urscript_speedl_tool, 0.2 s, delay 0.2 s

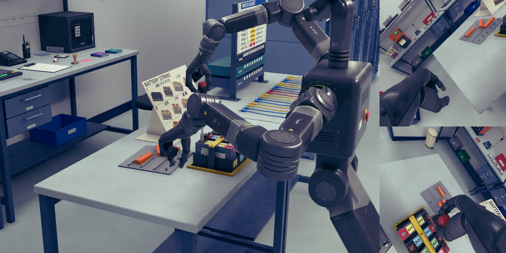R 49 485 1920, 30 95 -2, -95 30 6, 28, tips 15 25 124, 24 67 125, 6 70 125, -10 41 57, -22 41 51. L -37 592 1451, 0 100 0, 81 0 -58, 6, tips 16 -32 124, 16 -62 126, 6 -43 74, -10 -40 66, -22 -39 59. Base. Camera 792, 0 31 95, 100 0 0

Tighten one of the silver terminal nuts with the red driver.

speedl(in_tool([-0.008, 0.004, -0.001, 0.00, 0.63, 1.96]), a=5) # right
rq_move(219) # right
set_thumb([0.000, 0.000, 0.000]) # right
set_index([0.000, 0.000, 0.000]) # right
set_middle([0.000, 0.000, 0.000]) # right
set_ring([0.002, 0.008, -0.004]) # right
set_little([0.000, 0.000, 0.000]) # right
speedl(in_tool([0.002, -0.001, 0.000, 0.00, 0.00, 0.00]), a=5) # left
rq_move(239) # left
set_thumb([0.000, 0.000, 0.000]) # left
set_index([0.000, 0.000, 0.000]) # left
set_middle([0.000, 0.000, 0.000]) # left
set_ring([0.000, 0.000, 0.000]) # left
set_little([0.000, 0.000, 0.000]) # left
set_base([0.000, 0.000, 0.00])
